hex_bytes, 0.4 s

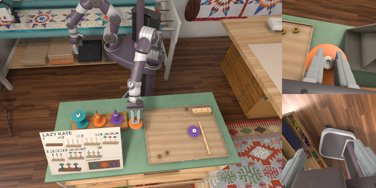R -480 990 1184, 0 100 0, 13 0 99, 94. L -8 968 514, 5 71 -71, -100 -1 -7, 23. Base. Camera 2021, 2 80 59, 100 -2 0

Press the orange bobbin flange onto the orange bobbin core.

8058018028008008000007A3C8760B6CD809923FEA800800800
